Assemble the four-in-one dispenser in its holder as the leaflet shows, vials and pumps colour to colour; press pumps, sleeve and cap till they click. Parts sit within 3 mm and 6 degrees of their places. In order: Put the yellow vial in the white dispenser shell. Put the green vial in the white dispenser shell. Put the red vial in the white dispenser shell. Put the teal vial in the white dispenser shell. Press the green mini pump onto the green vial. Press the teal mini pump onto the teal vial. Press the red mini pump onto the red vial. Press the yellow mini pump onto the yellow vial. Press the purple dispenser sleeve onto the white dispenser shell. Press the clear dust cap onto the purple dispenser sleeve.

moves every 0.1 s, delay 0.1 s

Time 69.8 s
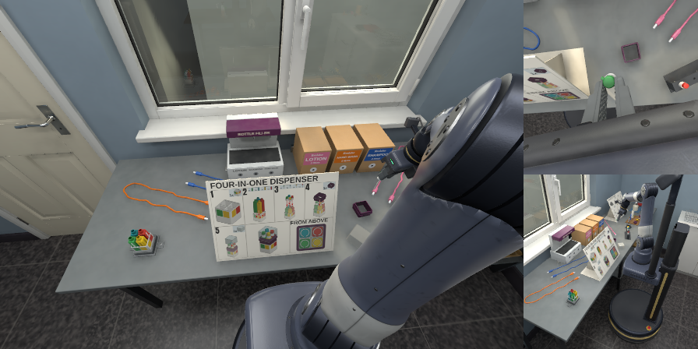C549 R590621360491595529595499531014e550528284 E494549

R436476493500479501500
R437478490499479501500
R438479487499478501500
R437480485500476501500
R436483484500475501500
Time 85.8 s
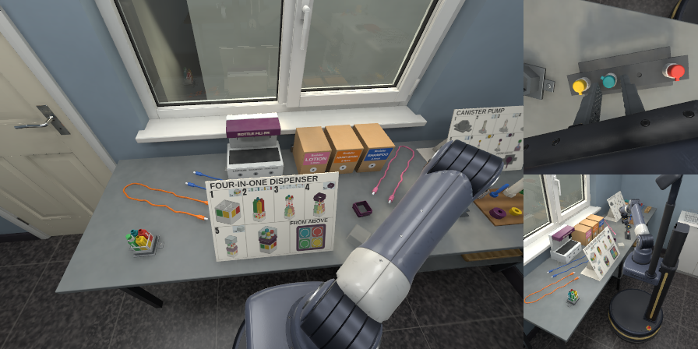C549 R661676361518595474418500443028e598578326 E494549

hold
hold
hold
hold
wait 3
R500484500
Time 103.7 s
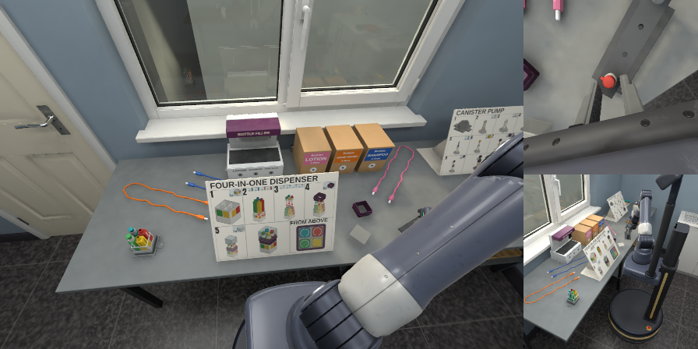C549 R644676349508595530596500472028e594554303 E494549

hold
hold
hold
hold
hold
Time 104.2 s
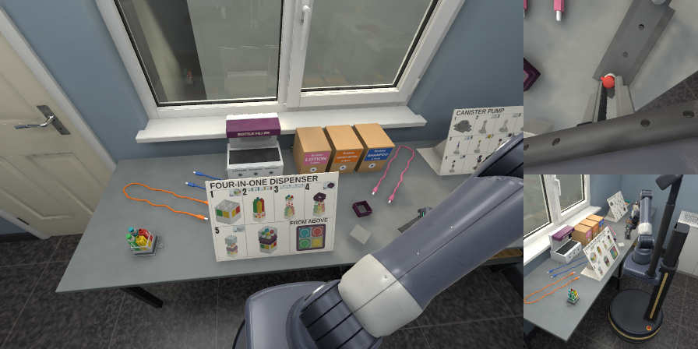C549 R644676349508595531596501472014e594554303 E494549

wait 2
R500485499
R499468499
R497453499
R493445500500498500500
R481443500499494500500
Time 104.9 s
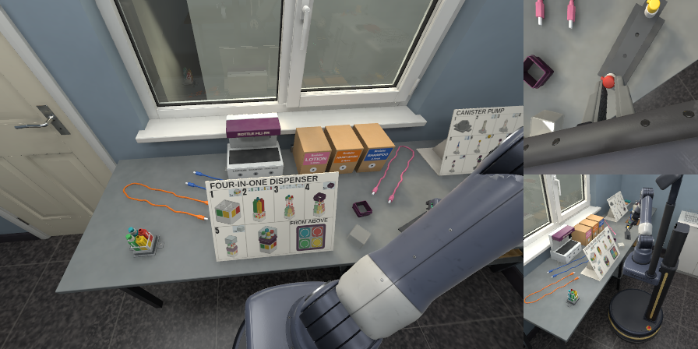C549 R643661349508595531596500473014e588547300 E494549

R468447499499491500500
R455455499499489500500
R446464498499488501500
R443468498500486501500
R441468498500485501500
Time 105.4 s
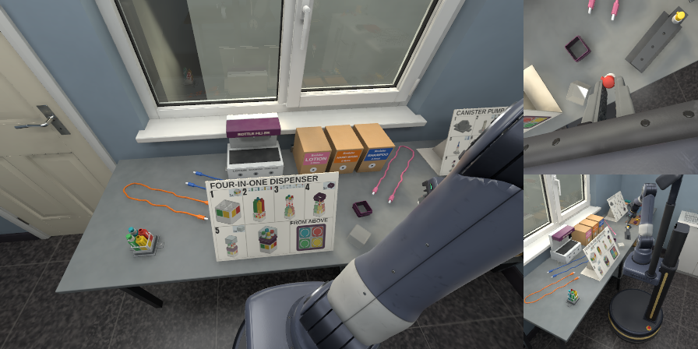C549 R619634348502595531600500494014e562531287 E494549

R440469499499483501500
R440471500499482501500
R439474502500481501500
R438477504500479501500
R437481506499477500500
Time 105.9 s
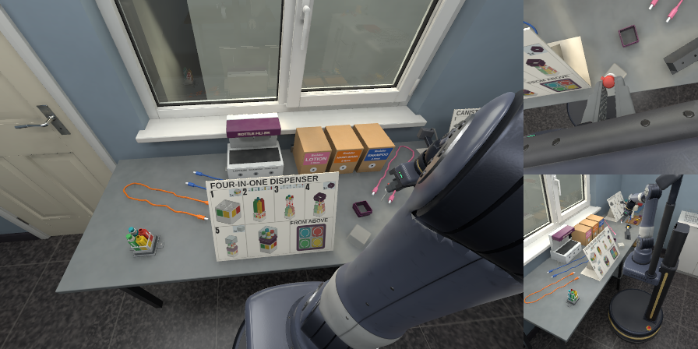C549 R590620348493595530597500524014e544527276 E494549

R437484508500476501500
R436487511500474501500
R435490513500473501500
R435494514500473501500
R434497514500472501500
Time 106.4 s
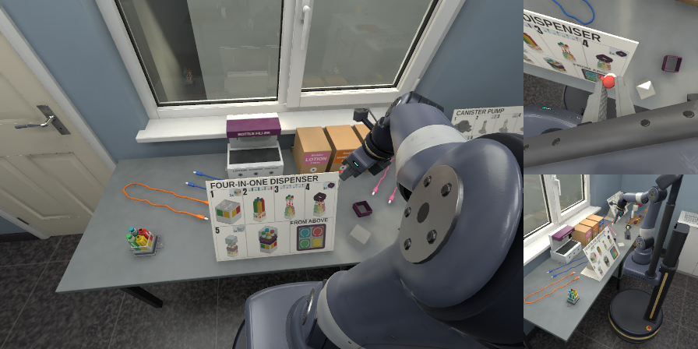C549 R555612353481596523576499565014e537526266 E494549

R434499509500472501500
R433500503500472502500
R435501495500473502500
R434501489500472501500
R436501480500472501500
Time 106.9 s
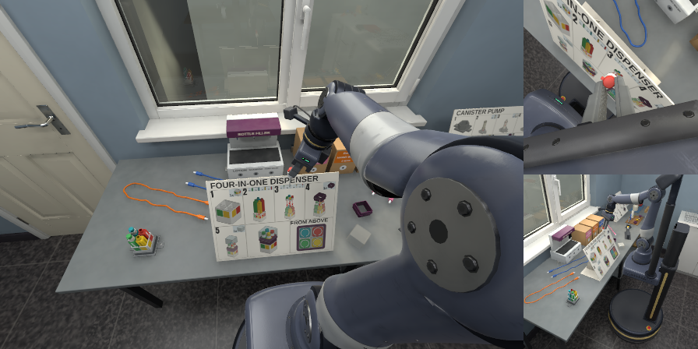C549 R520612353472596510534500594014e539526268 E494549

R440502474499473501500
R439504471499472501500
R440506472499473501500
R438509475500473501500
R439512480500475502500
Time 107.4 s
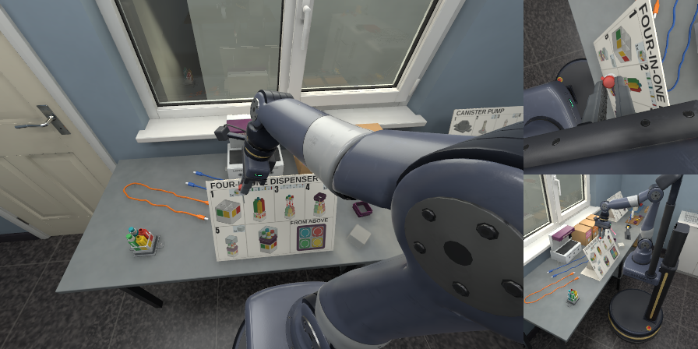C549 R488614339471596495484501599014e539526270 E494549

R437515485499477502500
R438517490499479501500
R438521495499482501500
R439523500500484501500
R439526505500486502500
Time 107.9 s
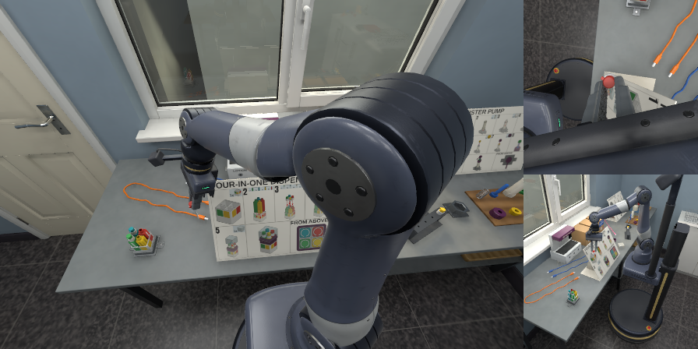C549 R455623333475595483448501585014e525529286 E494549

R441527508500488502500
R441528510500489501500
R443528511500490501500
R443528511500491502500
R445527510500492502500
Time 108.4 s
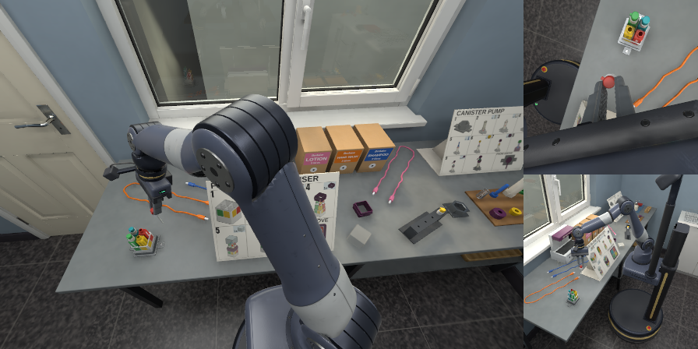C549 R421638338479595477429501571014e494546304 E494549

R453524509500493501500
R464519507500494501500
R476513505500496501500
R486508502500498501500
hold
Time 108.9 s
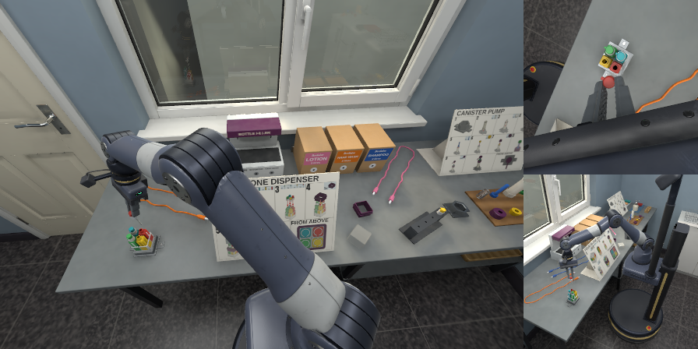C549 R403647341480595475423501564014e480561311 E494549

hold
hold
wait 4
R502499499
hold
hold
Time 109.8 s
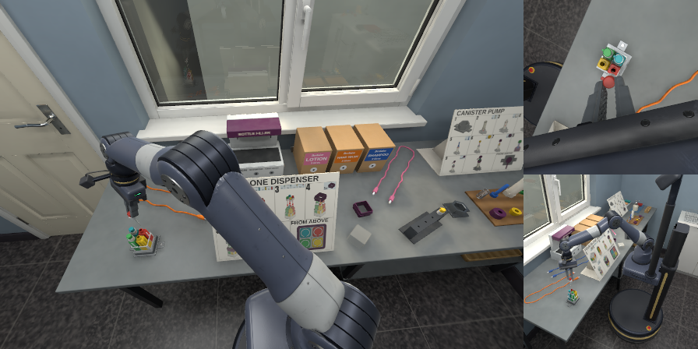C549 R403647341480595475423500564014e480561311 E494549

hold
R499504497
R496509494
R497512495501500499500
R499514498500500500500
R501515500498500503500
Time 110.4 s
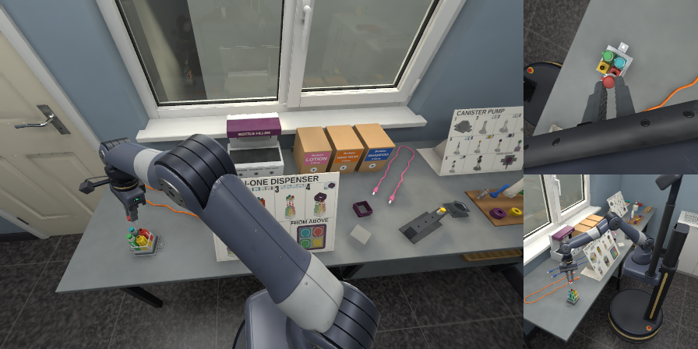C549 R402652340481595476423501564014e479563310 E494549

R503516501495500505500
R503516502493500506500
R503514502493500506500
R502508501
hold
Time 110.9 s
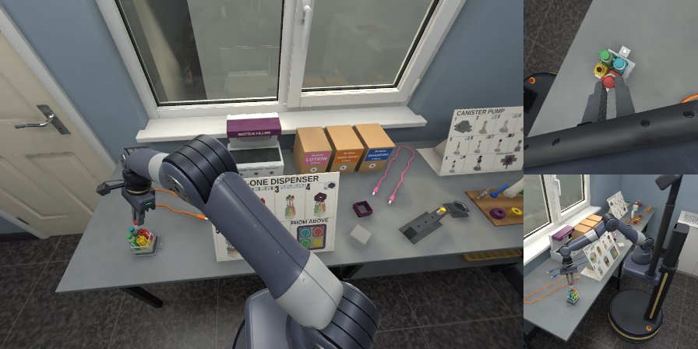C549 R403660341473590466423500564014e478567315 E494549

hold
hold
hold
R501504499
R501508499
R501510499
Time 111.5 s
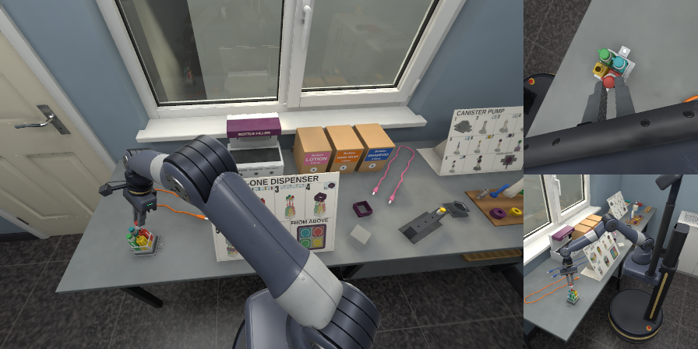C549 R402662341473590466423500564014e478567316 E494549

R501508499
R500506498
hold
R500500499
R500500499
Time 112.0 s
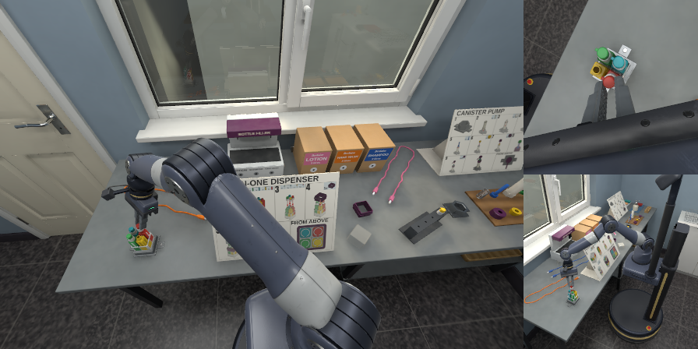C549 R402665340473590466423500564014e477569316 E494549

hold
R500500498
R500500498
R500500498501500499500
R500500499502500498500
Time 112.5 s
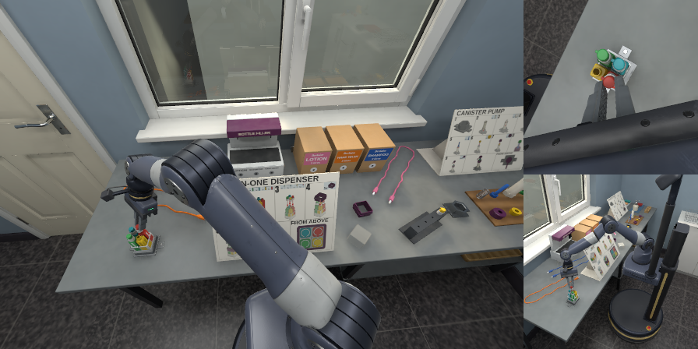C549 R402666339473590467423500564014e477570316 E494549

R501500499503500498500
R501500500504500497500
R501500500504500497500
hold
R501499499
